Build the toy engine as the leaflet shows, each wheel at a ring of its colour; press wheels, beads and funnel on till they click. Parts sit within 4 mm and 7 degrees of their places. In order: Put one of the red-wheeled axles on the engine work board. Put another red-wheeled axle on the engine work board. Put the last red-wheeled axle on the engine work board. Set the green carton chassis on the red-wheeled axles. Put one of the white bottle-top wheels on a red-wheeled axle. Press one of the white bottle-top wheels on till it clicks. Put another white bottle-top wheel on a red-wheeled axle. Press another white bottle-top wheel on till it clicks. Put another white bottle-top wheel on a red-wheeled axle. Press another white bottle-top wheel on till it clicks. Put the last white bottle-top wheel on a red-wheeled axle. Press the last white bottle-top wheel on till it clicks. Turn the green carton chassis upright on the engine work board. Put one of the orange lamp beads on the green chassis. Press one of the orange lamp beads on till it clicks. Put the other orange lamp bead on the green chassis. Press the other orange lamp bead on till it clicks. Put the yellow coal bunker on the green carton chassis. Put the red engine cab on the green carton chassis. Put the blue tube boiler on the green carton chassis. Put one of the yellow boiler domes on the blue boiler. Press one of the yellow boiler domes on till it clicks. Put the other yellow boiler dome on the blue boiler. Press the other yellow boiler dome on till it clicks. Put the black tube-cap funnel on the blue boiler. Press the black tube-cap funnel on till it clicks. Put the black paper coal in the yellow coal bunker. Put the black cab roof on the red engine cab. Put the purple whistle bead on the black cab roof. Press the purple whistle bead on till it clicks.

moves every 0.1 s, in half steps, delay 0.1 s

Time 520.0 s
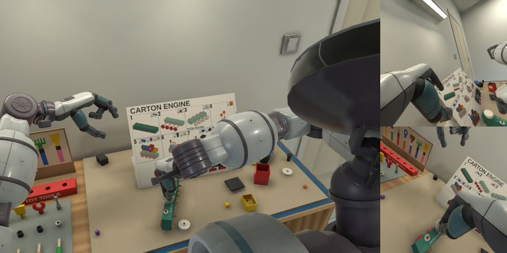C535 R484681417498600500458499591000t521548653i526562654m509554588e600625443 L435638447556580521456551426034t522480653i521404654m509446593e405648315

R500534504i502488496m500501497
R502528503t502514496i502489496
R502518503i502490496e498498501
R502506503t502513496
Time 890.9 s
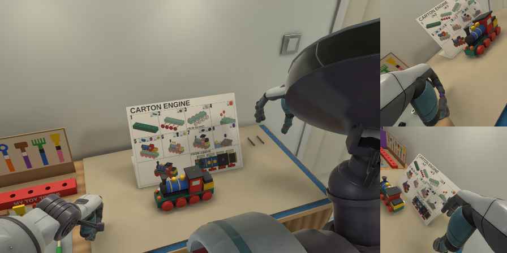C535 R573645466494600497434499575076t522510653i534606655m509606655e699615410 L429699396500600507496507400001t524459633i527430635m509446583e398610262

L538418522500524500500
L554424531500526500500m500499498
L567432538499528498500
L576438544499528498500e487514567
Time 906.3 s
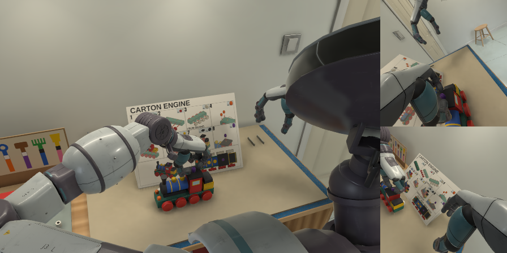C535 R573645466495600497434499575076t522510653i534606655m509606655e699615410 L504679438506600504418507443013t524466633i526419635m509445585e406630336

L501484497t500499500m500501506
L506466490m500501505e495478498
L514446476
L521428460
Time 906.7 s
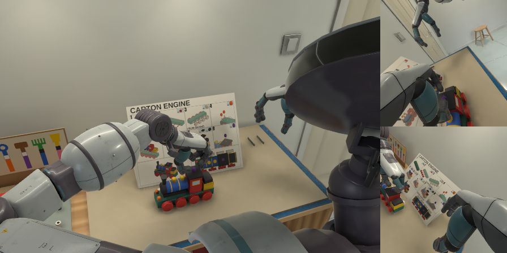C535 R573645466495600497434499575076t522510653i534606655m509606655e699615410 L505674437506600504418507443012t524465633i526419635m509446592e405628336

L527422446
L526432448
L519450461
L510472478
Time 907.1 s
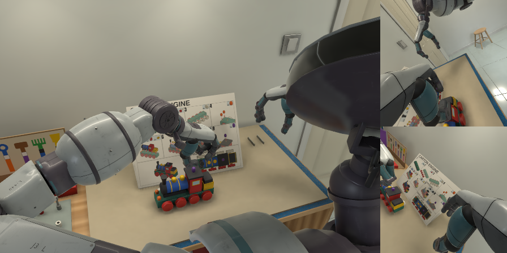C535 R573645466494600497434499575076t522510653i534606655m509606655e699615410 L510659426506600505419508442012t524465633i526419635m509446593e403622334

L505488493e497486499
L502498499e498492501
hold
hold
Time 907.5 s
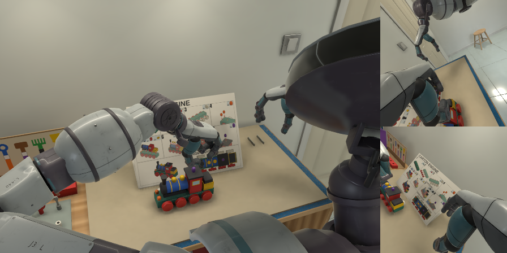C535 R573645466494600497434499575076t522510653i534606655m509606655e699615410 L511656425506600504419507442012t524465633i526419635m509446593e403620333

L484496493t500503500i500496500
L465492483t500507501i499493500
L439488470t500510501i499490500
L420484460t499511505i498489504
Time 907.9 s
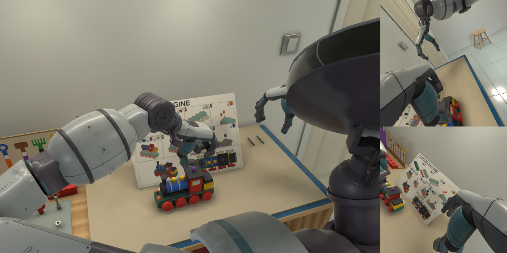C535 R573645466494600497434499575076t522510653i534606655m509606655e699615410 L506655422506600504418507443019t524469634i525414635m509446593e401619330

L407480454t496511510i498492508e473478400
L402480452t496511514i497489514e477476395
L401480451t499509514i498492514e483476397
L399482452i499495509e488478401
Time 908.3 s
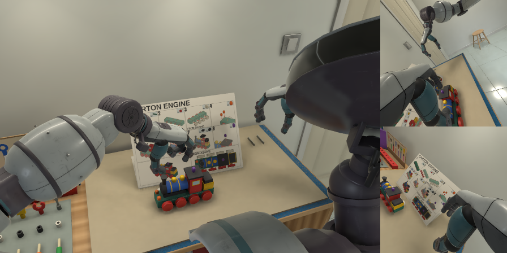C535 R573645466494600497434499575076t522510653i534606655m509606655e699615410 L486651413506600505419508443040t520483646i522400647m509446593e396615309

L400478453i500499503e492478405
L400478453e498478407
L404480453
L411482456t500501499
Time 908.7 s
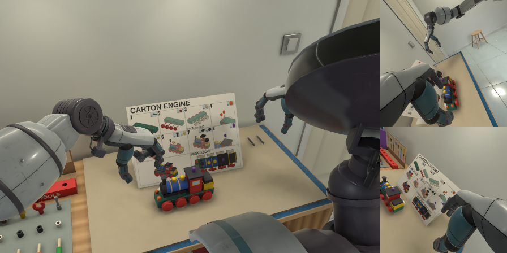C535 R573645466494600497434499575076t522510653i534606655m509606655e699615410 L465646402506600505419508443044t522486653i522397653m509446593e394611288

L431488468
L454490480t500501500
L476496491
hold
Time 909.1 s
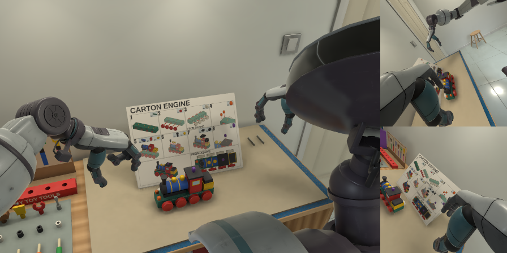C535 R573645466494600497434499575076t522510653i534606655m509606655e699615410 L452644396507600505418508443045t522488652i522397653m509446593e395608276

hold
hold
hold
hold
